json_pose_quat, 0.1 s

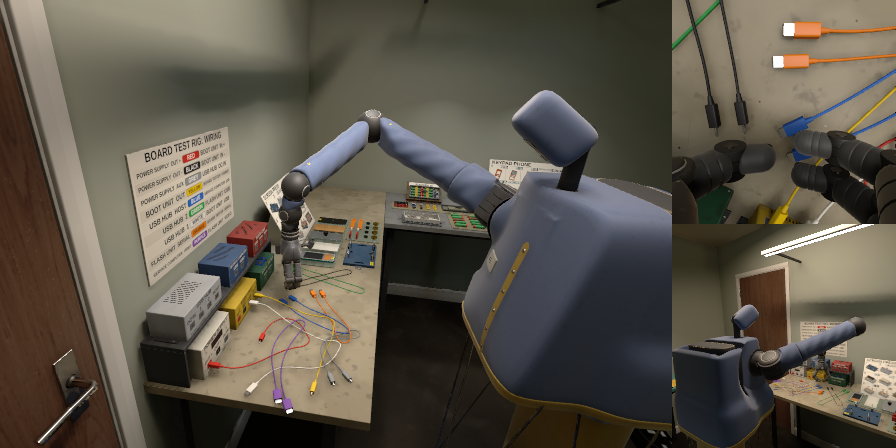R 725 -287 62, 1 1 -100, -37 93 1, 13, tips 0 -18 158, 15 17 160, -15 17 159. Base. Camera 532 770 739, 4 -92 -38, -100 -6 5
{"arm": {"position": [0.725, -0.287, 0.062], "rotation": [0.004, -0.191, 0.982, 0.005], "gripper": 0.013, "thumb": [0.000, -0.018, 0.158], "index": [0.015, 0.017, 0.160], "middle": [-0.015, 0.017, 0.159]}, "base": [0.000, 0.000, 0.000]}

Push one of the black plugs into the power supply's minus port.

{"arm": {"position": [0.717, -0.330, 0.054], "rotation": [0.000, -0.238, 0.971, 0.001], "gripper": 0.014, "thumb": [0.000, -0.019, 0.159], "index": [0.015, 0.018, 0.160], "middle": [-0.015, 0.018, 0.160]}}
